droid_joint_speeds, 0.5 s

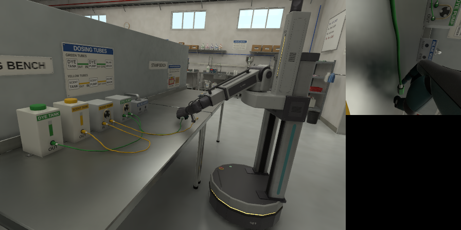R joints -30 66 95 -64 -71 39, 598 103 11, -8 -80 -59, 100 -6 -5, 15, tips 15 23 122, 15 71 123, 6 36 87, -9 32 78, -19 32 70. Torso joints 682. Base. Camera 552 1543 443, 8 -96 -27, -99 -10 6

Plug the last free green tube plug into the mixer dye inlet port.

[0.00, 0.00, -0.001, 0.00, 0.00, 0.00, 0.97, 0.000, 0.018, 0.000, 0.001, -0.013, 0.000, 0.000, 0.000, 0.000, 0.000, 0.000, 0.000, 0.000, 0.000, 0.000, 0.000, 0.000, 0.000, 0.000]
